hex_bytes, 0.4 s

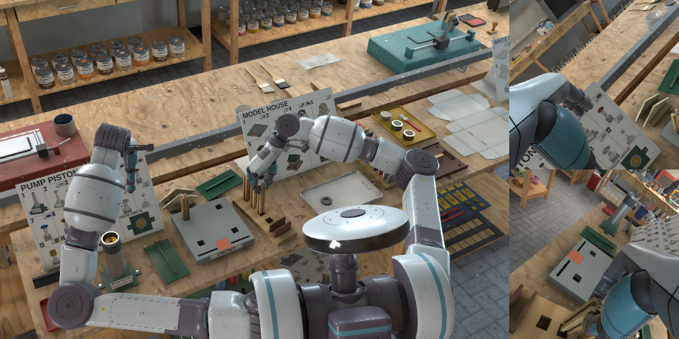R 56 1299 1386, 0 100 1, -84 0 -55, 6, tips 21 38 153, 24 73 155, 9 55 79. L -361 1145 1282, 0 100 0, 16 0 -99, 119, tips 22 14 152, 30 -130 154, 6 -130 154. Camera 1449, 2 66 75, 100 -3 0

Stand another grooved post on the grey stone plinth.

831B507458127FD88AFFF8008008008008008008008008007FF800800800800800000800800800800800800800800800
